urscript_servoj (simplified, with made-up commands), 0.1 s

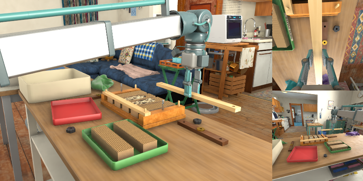R joints -2 97 208 208 0 -97 -87, 917 38 958, 0 1 -100, 100 0 0, 25. Torso joints 591. Camera 332 -503 1179, 53 80 -27, 83 -55 0
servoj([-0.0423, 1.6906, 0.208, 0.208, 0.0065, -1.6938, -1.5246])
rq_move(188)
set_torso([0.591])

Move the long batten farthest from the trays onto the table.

servoj([0.0281, 1.6429, 0.198, 0.198, 0.0020, -1.6471, -1.5949])
rq_move(203)
